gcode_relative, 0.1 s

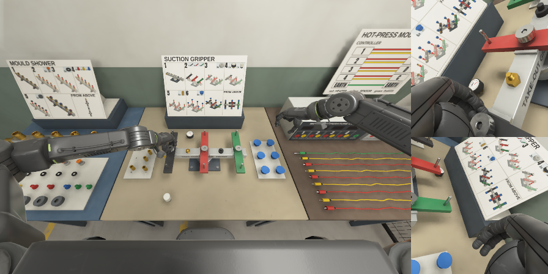R 508 -328 222, 0 0 -100, 77 64 0, 40, tips 13 13 105, 20 65 106, 5 65 105, -9 34 55, -18 33 50. L 471 160 118, -1 1 -100, -86 50 2, 23, tips 13 -23 104, 20 -58 105, 5 -59 104, -8 -34 52, -17 -33 47. Base. Head 0 52. Camera 128 0 649, 61 0 -79, 0 -100 0

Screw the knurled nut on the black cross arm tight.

T1 G91 G1 X0.4 Y0.2 Z-0.1
T2 G91 G1 X0.5 Y0.9 Z0.0 A0.1 B-0.2 C-9.0 S7.5
T2 M100 (ring) 0.1 0.1 -1.0
T2 M100 (little) -0.5 0.1 -1.3
